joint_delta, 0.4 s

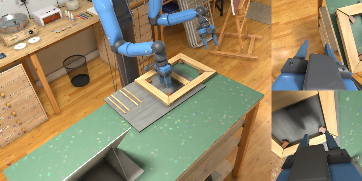R joints -14 7 106 -2 -102 -72, 497 -119 77, 18 1 -98, 98 -8 18, 58. L joints 33 -15 124 22 -83 -52, 418 335 88, 55 -9 -83, -32 -94 -11, 58. Torso joints 722. Base. Camera 1387 -829 1028, -66 38 -65, 58 81 -11

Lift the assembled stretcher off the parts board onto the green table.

R519346637482669934500 L273416543345639821500 B500500500
